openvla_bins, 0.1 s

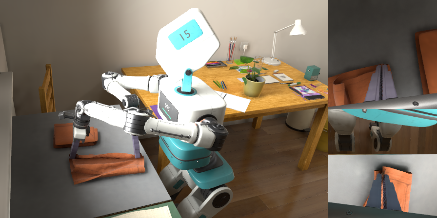R -125 217 1501, 10 98 19, 24 16 -96, 6. L -418 213 1459, -33 85 42, -26 -50 82, 3. Base. Camera 1739, 8 -87 -49

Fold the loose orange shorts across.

127 126 130 132 128 129 51 127 126 130 132 129 130 57 128 128 128
